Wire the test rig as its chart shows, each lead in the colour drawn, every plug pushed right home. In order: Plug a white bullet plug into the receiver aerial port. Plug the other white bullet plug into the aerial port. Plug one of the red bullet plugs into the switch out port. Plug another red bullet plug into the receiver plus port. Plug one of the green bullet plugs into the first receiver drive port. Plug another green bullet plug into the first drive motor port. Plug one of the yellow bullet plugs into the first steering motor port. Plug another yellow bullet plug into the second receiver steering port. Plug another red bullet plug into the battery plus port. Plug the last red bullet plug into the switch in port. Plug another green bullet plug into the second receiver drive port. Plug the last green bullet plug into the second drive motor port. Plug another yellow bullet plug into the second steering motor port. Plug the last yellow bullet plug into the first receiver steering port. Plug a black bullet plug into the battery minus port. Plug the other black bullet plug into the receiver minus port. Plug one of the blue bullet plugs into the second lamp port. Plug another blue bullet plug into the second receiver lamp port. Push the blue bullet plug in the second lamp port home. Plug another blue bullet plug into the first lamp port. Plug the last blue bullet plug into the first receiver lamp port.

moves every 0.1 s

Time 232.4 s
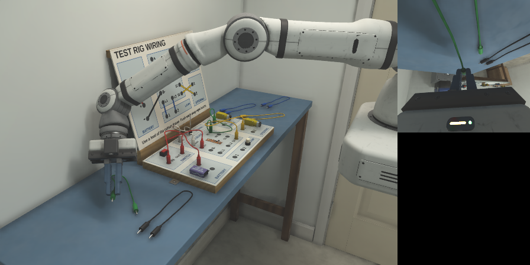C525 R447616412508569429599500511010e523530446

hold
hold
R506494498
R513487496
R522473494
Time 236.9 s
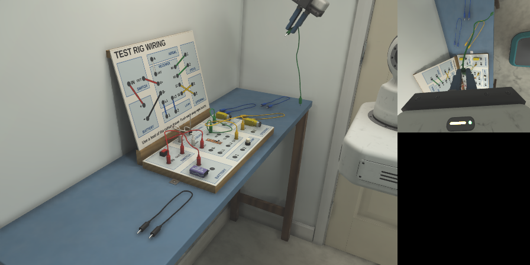C525 R575542540460588524571547447010e619439450

R534519552515508492500
R533521551514507491500
R531525549513505490500
R523533545511502489500
R512539536509500489500
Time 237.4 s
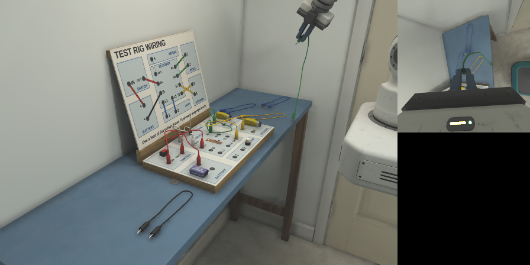C525 R591554564476586546573547451010e618443467

R492540513507494489500
R473535489507489489500
R461528471507485489500
R459521465508483489500
R460516465508483490500
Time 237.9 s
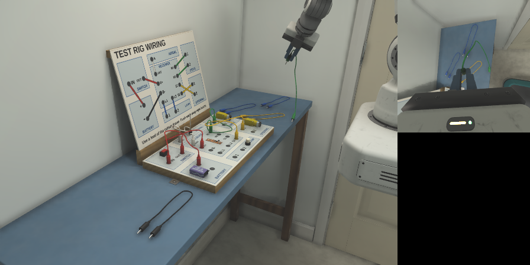C525 R580570559483583553589536471010e609447475

R462514465508483491500
R462513465507483492500
R463512465508482492500
R464510466508482493500
R465510467509482493500
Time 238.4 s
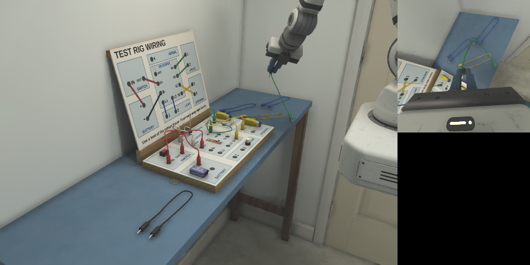C525 R561577542479578559597524504010e598448472

R465510467509482494500
R464511467509482494500
R462511466508482495500
R461513464508482495500
R459515463507482496500
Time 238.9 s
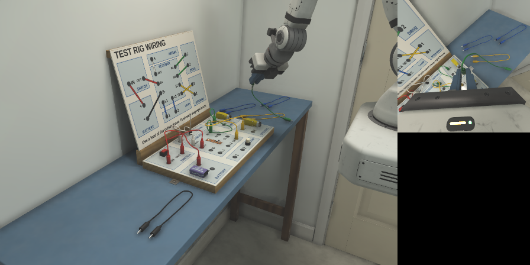C525 R542582525468572562593511536010e584452469

R457518463507482497500
R456522465505483497500
R457527469504485497500
R461536479502489497500
R468544488500492497500
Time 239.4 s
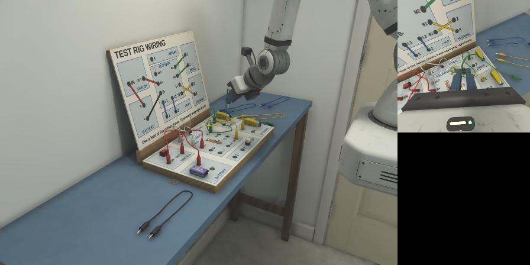C525 R521595510456569558581501559010e564463467

R480546497499496497500
R491541503
R498531504
R500521502
R500511501
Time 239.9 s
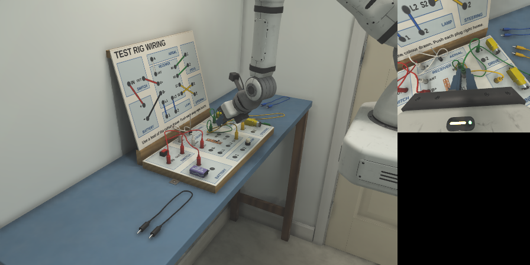C525 R515613510456571556578500562010e551479472

R500504500
hold
hold
R500502499
R500505498
R500507499
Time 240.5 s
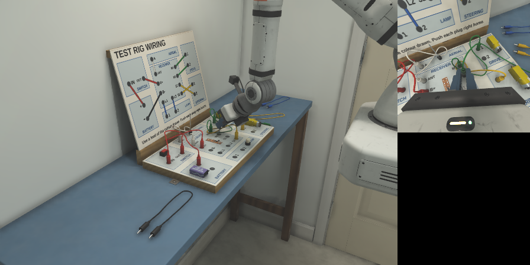C525 R515615510456571556578500562010e549481473

R500507499
R500505500
R500504500
R500504500
R500504500
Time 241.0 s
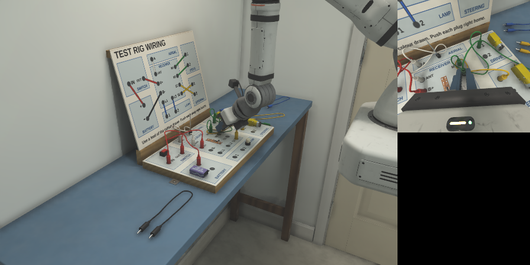C525 R515618510456570556578500562010e547484473

hold
hold
hold
R501505500
R501509500
R501512500
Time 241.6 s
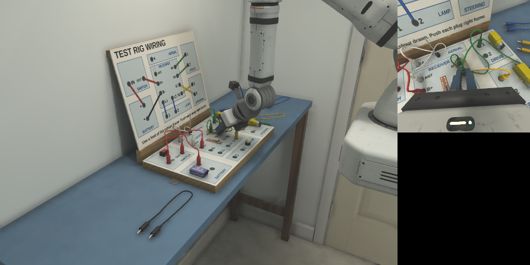C525 R515619510456570556578500562010e546485474

R500511499
R500510500
hold
R501503499
R501500499
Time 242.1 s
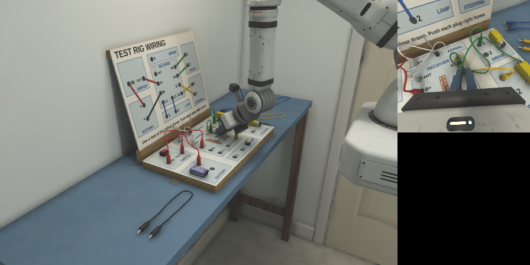C525 R515620510455569557578500562010e545487474

R501499499
R501499499499500499500
hold
hold
R501499499500500500514
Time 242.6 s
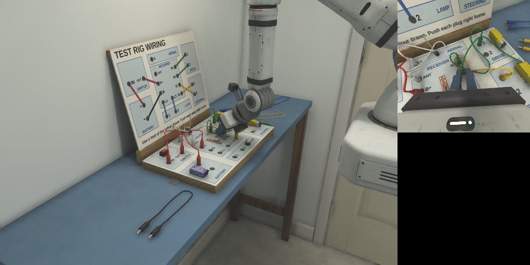C525 R515620510456571556578500562010e546486474

R501499499500500500512
hold
hold
R501499499
R505492494
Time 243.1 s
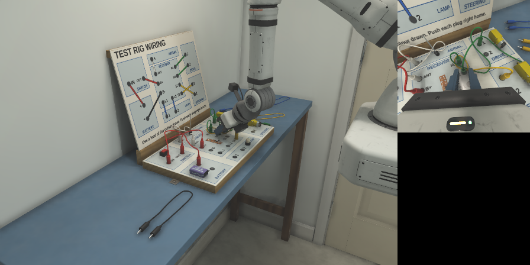C525 R515620509456571556578500562022e546486474

R510482488
R516470481
R519460477499500500500
R517452480497499500500
R513450489495498500500
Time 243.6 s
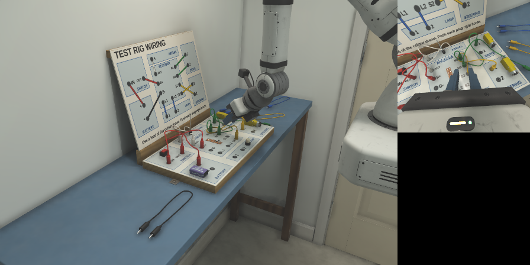C525 R522605500456571554578501562022e556470465

R512458504492498498500
R513469518488499495500
R514482528486500492500
R516491531486500490500
R518497531486499488500
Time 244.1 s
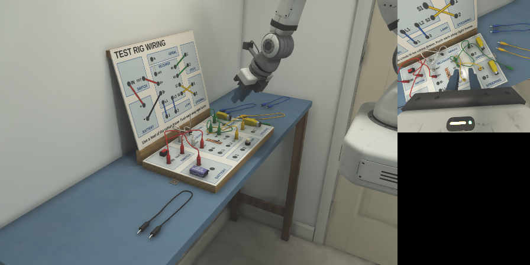C525 R529591508462584539577506563022e578454467

R517498531486497488500
R517499532486496487500
R518500531487496487500
R517501526489496488500
R513501520492497490500
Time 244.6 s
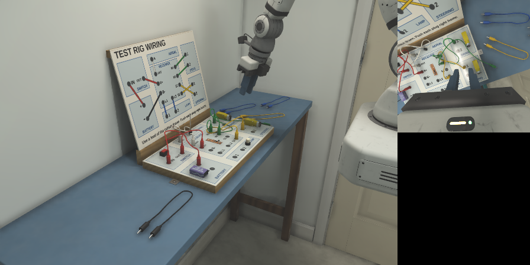C525 R538590523480597516575505566022e585455477

R510501516493497491500
R508501515494497492500
R509502515494496492500
R509502515494496492500
R508502515493496491500
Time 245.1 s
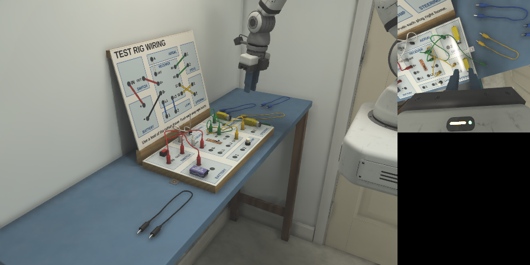C525 R543591531493600504571502571022e584459484

R508503514494497491500
R507504513494497492500
R507505512494497492500
R507506512494496492500
R507507513494496491500
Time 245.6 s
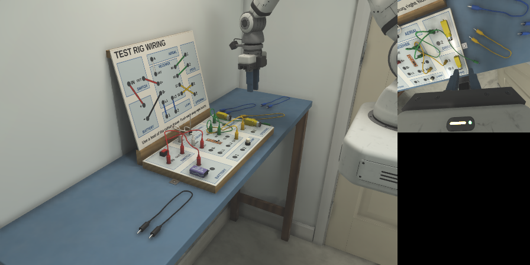C525 R547593538508599492567500574022e580466492

R508510515492495489500
R510514516490494486500
R509516513490495487500
R506514510493496489500
R504513507494497491500
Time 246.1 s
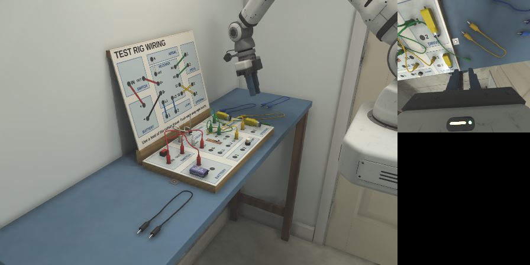C525 R551599544528594479560499580022e574480502

R504514506494496491500
R505522508493497491500
R506528508493497490500
R505527507495498493500
R503520505497499496500
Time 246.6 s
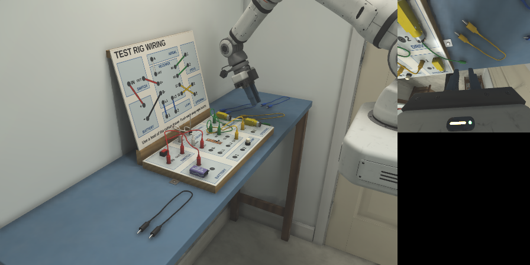C525 R553610548543585471556500583022e568497510

R502509503
hold
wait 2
R500500500
R500501499500499500500
R503503496500495500500
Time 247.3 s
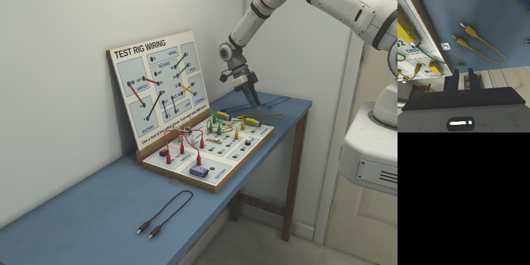C525 R554613549544585470556500583022e568500511

R506504493500490500500
R506504493500488500500
R505502495501488500500
R503502496500489500500
R503502496500489500500
